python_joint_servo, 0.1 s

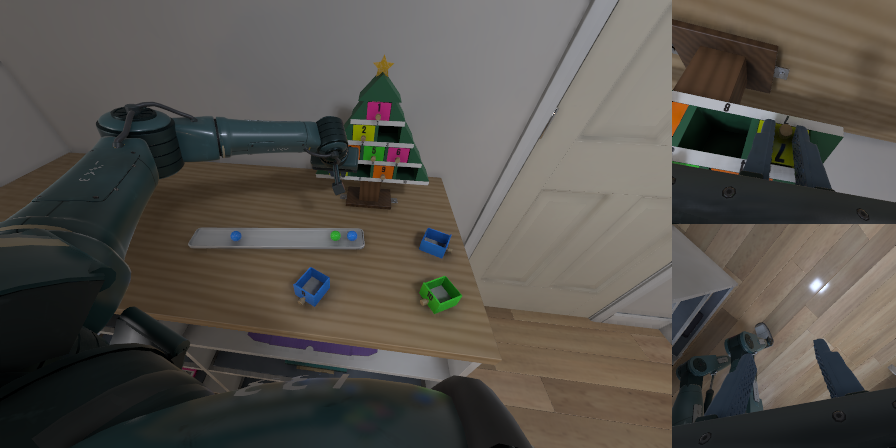R joints 19 125 -41 134 105 -56 36, 248 -420 118, -1 0 -100, -26 -97 0, 60. L joints 91 44 -100 84 -126 63 71, 652 296 119, 61 20 -77, -32 95 0, 20. Torso joints 403. Base. Head 26 43. Camera 103 36 486, 66 32 -68, 44 -90 0
right.servo_j([0.333, 2.186, -0.719, 2.336, 1.831, -0.977, 0.623])
right.gripper.move(0.060)
left.servo_j([1.587, 0.765, -1.752, 1.470, -2.204, 1.099, 1.243])
left.gripper.move(0.020)
torso.move(0.403)
base.move(0.000, 0.000, 0.000)
head.move(0.452, 0.750)

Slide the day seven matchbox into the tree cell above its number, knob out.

right.servo_j([0.335, 2.188, -0.721, 2.337, 1.831, -0.976, 0.623])
left.servo_j([1.589, 0.792, -1.751, 1.532, -2.220, 1.119, 1.271])
